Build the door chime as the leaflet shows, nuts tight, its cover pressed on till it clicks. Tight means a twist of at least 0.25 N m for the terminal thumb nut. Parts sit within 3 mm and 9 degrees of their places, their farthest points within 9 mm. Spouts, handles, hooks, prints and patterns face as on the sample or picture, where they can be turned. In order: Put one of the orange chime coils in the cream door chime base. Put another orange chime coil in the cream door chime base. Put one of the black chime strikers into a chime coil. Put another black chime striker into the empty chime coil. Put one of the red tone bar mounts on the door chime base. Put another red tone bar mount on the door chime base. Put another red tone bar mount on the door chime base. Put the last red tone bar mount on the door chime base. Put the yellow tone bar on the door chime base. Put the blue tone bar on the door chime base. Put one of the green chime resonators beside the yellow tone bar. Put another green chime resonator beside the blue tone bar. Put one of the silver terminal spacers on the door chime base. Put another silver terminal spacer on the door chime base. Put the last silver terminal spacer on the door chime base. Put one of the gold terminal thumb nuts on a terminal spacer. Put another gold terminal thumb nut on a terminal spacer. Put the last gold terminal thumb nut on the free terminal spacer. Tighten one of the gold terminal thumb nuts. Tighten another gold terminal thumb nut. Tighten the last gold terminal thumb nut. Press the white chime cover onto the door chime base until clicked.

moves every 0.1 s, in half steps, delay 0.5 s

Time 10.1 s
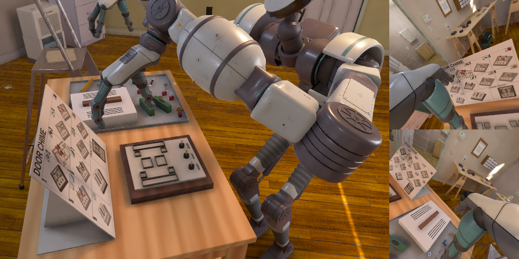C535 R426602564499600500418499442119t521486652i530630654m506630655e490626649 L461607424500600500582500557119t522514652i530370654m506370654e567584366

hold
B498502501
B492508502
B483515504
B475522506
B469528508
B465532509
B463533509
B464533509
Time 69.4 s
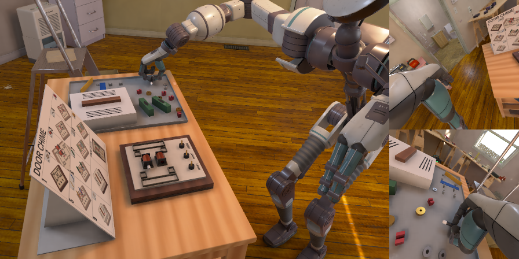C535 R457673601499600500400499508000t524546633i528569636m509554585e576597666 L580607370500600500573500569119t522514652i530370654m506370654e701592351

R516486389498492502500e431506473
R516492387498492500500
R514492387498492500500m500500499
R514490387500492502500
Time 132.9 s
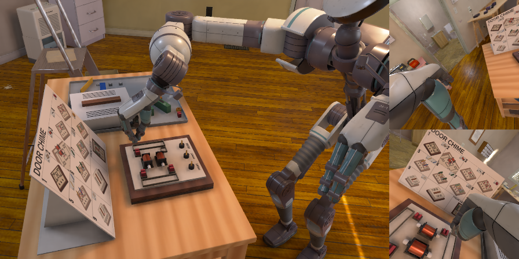C535 R459654460499600499405499470000t516554651i525564654m509556579e489603585 L580606370500600500573500569119t522514652i530370654m506370654e701592351

R522494553500462498500t501477501i496523502e533490579
R522496553498462498500t500483502i497516502m500501508e537490579
R522498553498462498500t501494501i499504500e540492582
R524502553498460498500t501499501m500500502
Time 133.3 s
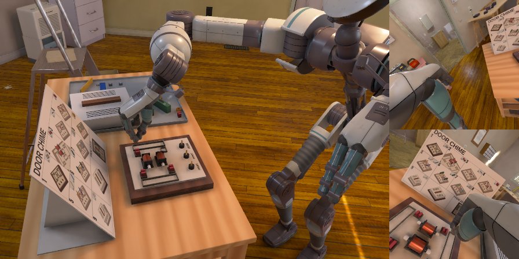C535 R460654462499600500406499465000t518553651i528564654m509556578e490603587 L580607370500600500573500569119t522514652i530370654m506370654e701592351

R521500555500460500500t501501500
R521500555500462498500i499499499
R522500553498462498500t500501500
R522500553498460498500
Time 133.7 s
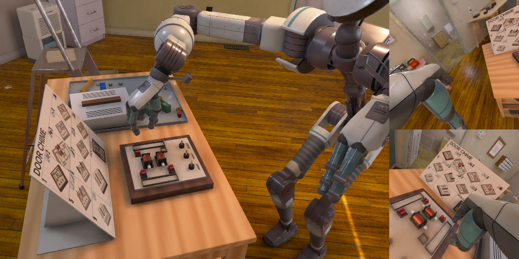C535 R465652473499600500419499441019t520530652i524586656m509554592e496601603 L580607370500600500573500569119t522514652i530370654m506370654e701592351

R522502553500460498500t500501500
R522502553500462498500
R524504553500462498500t501501500
R524504553500460498500
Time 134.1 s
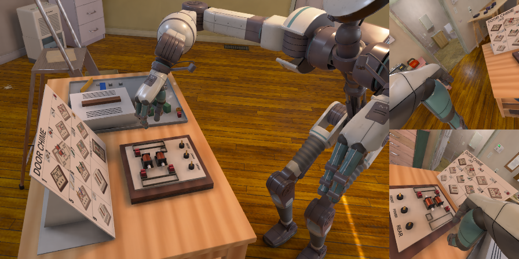C535 R469652484499600500439499421018t520531652i524585655m508554593e505601618 L580607370500600500573500569119t522514652i530370654m506370654e701592351

R522504553500460498500t501501501
R522506553500460496500
R522506553500462496500
R522508553500462498500
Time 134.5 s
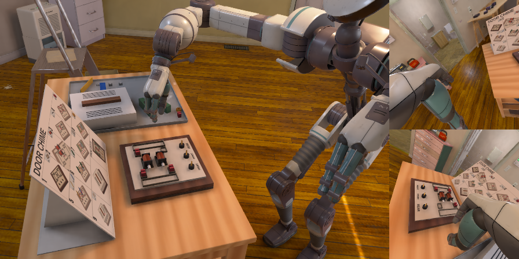C535 R474653495499600499464499407018t521531653i523584655m508554593e514600629 L580607370500600500573500569119t522514652i530370654m506370654e701592351

R522508553500460498500
R524512553502460498500
R522514553502460498500
R522518553502462498500e514502514
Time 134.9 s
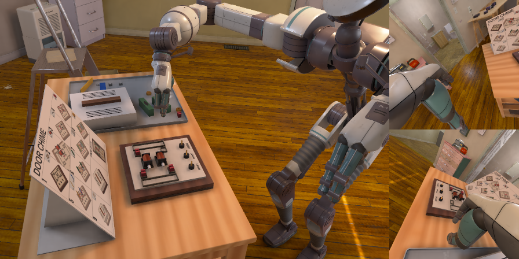C535 R479654506500600499492499400017t521532653i523584655m508554593e521599637 L580607370500600500573500569119t522514652i530370654m506370654e701592351

R522522551500462498500e513504512
R517532540500470498500e507504507
R510536530502480498500e502502502
R506528515502490498500e496502500
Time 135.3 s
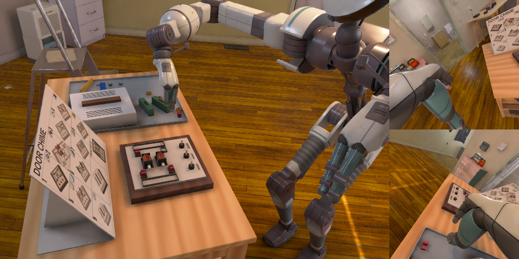C535 R483655516499600499517499401016t521532653i523585655m508554593e527598641 L580606370500600500573500569119t522514652i530370654m506370654e701592351

Re498502498
hold
hold
R509508507
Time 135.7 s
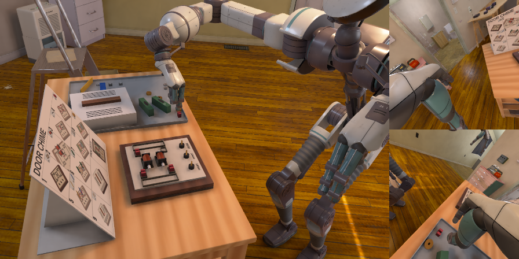C535 R487661527500600499543499410016t521533653i523585655m508554593e530598644 L580606370500600500573500569119t522514652i530370654m506370654e701592351

R519518510
R521524511502498502500
R515526508
R507524505500500500500
R502520502
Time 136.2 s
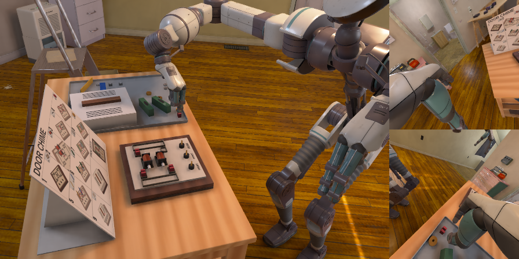C535 R488664528500600500545500411016t521533653i523585655m508554593e530598644 L580607370500600500573500569119t522514652i530370654m506370654e701592351

R500516500
R500512500
R500508500
hold
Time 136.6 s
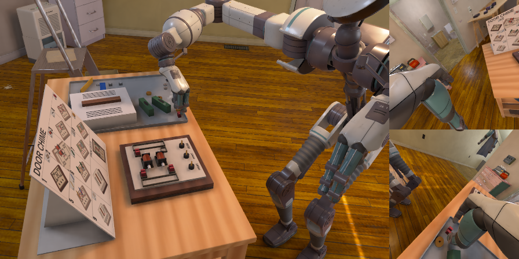C535 R492668530499600501546501411016t521533653i523585655m508554593e533598646 L580606370500600500573500569119t522514652i530370654m506370654e701592351

hold
hold
Rt500504500i500498501
Rt500505500i500497501
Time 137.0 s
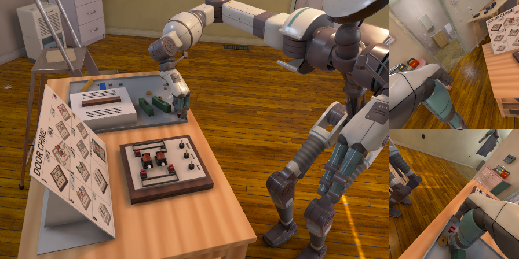C535 R492672530500600500546500411016t521533653i523585655m508554593e533598646 L580607370500600500573500569119t522514652i530370654m506370654e701592351

Rt500505500i500495500
Rt500505500i501493500
Rt500505500i501493500
Rt500505500i501494500
Rt500500499i500498499
Rt500504498i500494498m500500499
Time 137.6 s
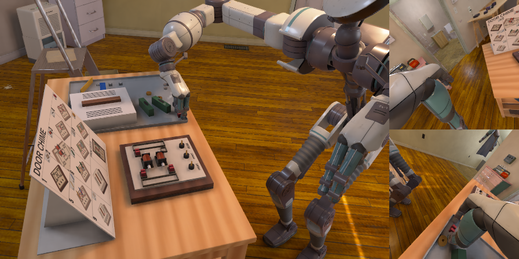C535 R492672530500600500546500411013t522535653i523583656m508554593e533598646 L580607370500600500573500569119t522514652i530370654m506370654e701592351

Rt501509497i501489497m500500496
Rt501513496i502487496
Rm500500496
Rt502512497m500500496
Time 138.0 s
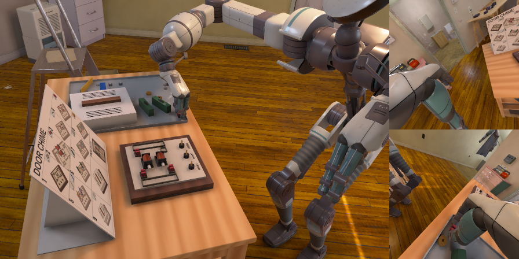C535 R492672530500600500546500411005t522540654i524577656m508554593e533598646 L580607370500600500573500569119t522514652i530370654m506370654e701592351

Rm500500496
Rm500500496
hold
R500492500t503512497m500500496
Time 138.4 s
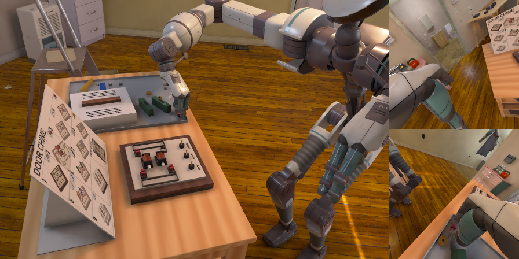C535 R492672530500600500546500411004t521540653i524575655m508554590e533598646 L580607370500600500573500569119t522514652i530370654m506370654e701592351

R498478498
R497468488m500500496
R495464471500502500500
R490464446500506500500m500501498
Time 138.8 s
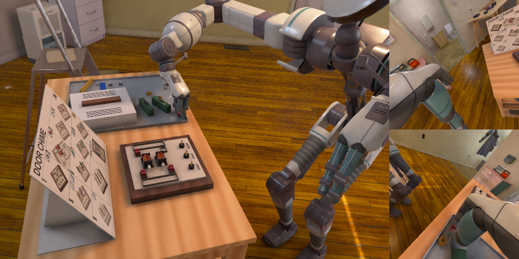C535 R492672530500600500546500411004t520540653i524574655m508555585e533598646 L580607370500600500573500569119t522514652i530370654m506370654e701592351

R485468424500508500500
R483474409498508500500
R484478401498508500500
R482482397498510500500e433506435
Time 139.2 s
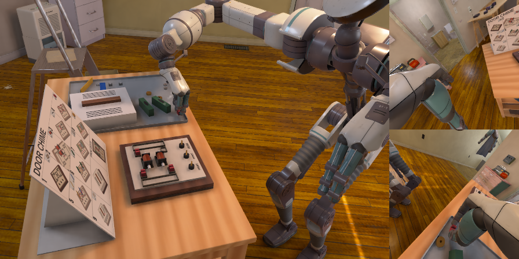C535 R492668529499600500546500411004t521540653i524574655m509555581e532598646 L580606370500600500573500569119t522514652i530370654m506370654e701592351

R483486395498510500500
R480488397498510500500
R484494397498510500500
R482494399498510500500
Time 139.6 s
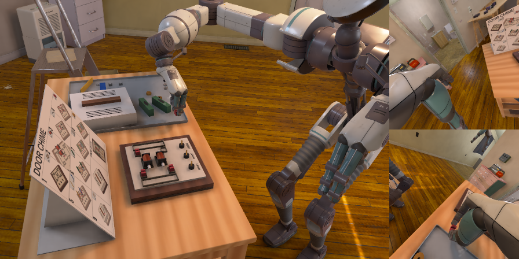C535 R489661515500600500541500409004t521540653i524574655m509556579e523600638 L580607370500600500573500569119t522514652i530370654m506370654e701592351

R482494401498510502500
R485494411498508502500e460500431
R487496426498506502500e469498442
R490502450498506502500t504512497i501490497e481500461
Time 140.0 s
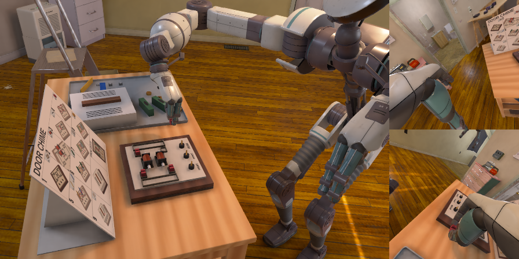C535 R485658493501600499535499406004t521540653i524574655m509556579e509601623 L580607370500600500573500569119t522514652i530370654m506370654e701592351

R497514475e492502485
R499516492
R500510500498500500500
hold
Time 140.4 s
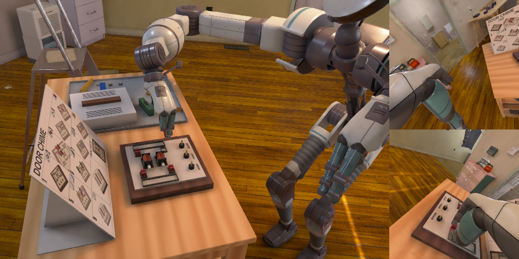C535 R482657472501600499529499404004t521540653i524574655m509556579e498602606 L580607370500600500573500569119t522514652i530370654m506370654e701592351

hold
hold
R498512500500498500500
R498522498500496500500
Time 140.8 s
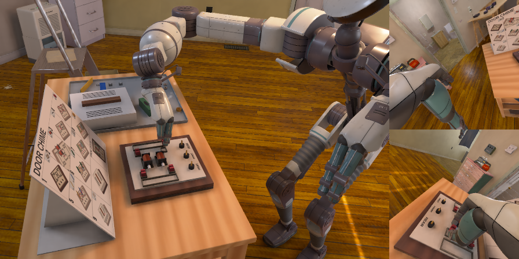C535 R481659465501600498526498403004t522541653i524575655m509556579e495602600 L580607370500600500573500569119t522514652i530370654m506370654e701592351

R498524498
R500518500
R500514500
R500512500
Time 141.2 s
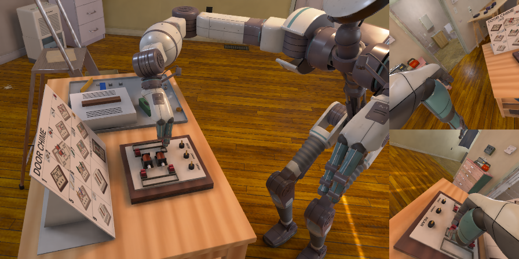C535 R481659465501600497526497404004t522541653i524575655m509556579e496603601 L580607370500600500573500569119t522514652i530370654m506370654e701592351

hold
hold
R500504500
hold
